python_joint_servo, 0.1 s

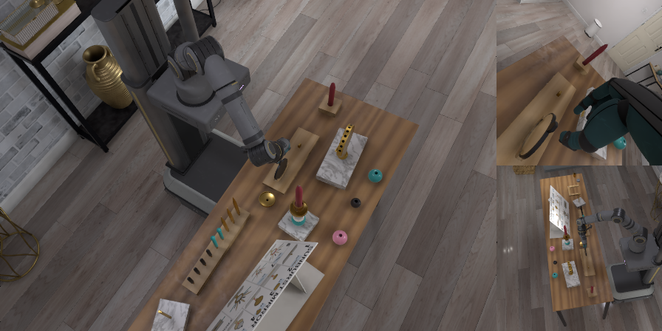R joints 20 38 -4 88 39 73 -129, 473 -78 899, 0 0 -100, 5 100 0, 19, tips 13 18 104, 13 61 106, 5 37 62. Torso joints 538. Base. Camera 851 -629 2103, -33 34 -88, 83 55 -10
arm.servo_j([0.356, 0.667, -0.075, 1.539, 0.673, 1.280, -2.259])
arm.gripper.move(0.019)
arm.move_thumb(0.013, 0.018, 0.104)
arm.move_index(0.013, 0.061, 0.106)
arm.move_middle(0.005, 0.037, 0.062)
torso.move(0.538)
base.move(0.000, 0.000, 0.000)

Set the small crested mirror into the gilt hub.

arm.servo_j([0.363, 0.688, -0.072, 1.526, 0.655, 1.295, -2.296])
arm.move_thumb(0.013, 0.017, 0.105)
base.move(0.000, 0.000, 0.001)
